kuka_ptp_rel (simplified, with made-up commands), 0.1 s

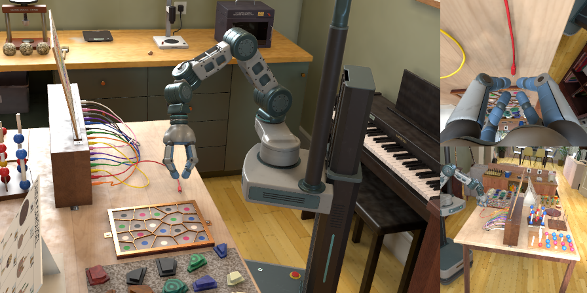R joints 71 -106 29 99 -37 37 -93, 364 228 64, -17 47 -87, -87 34 35, 23, tips 0 -21 157, 21 0 157, 0 21 157, -21 0 157. Torso joints 554. Base. Camera 37 1670 925, 12 -88 -45, -98 -17 7

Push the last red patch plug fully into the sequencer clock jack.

PTP_REL {A1 0.07, A2 0.00, A3 1.22, A4 0.49, A5 0.65, A6 -1.38, A7 -1.23}
GRIP(23.4)
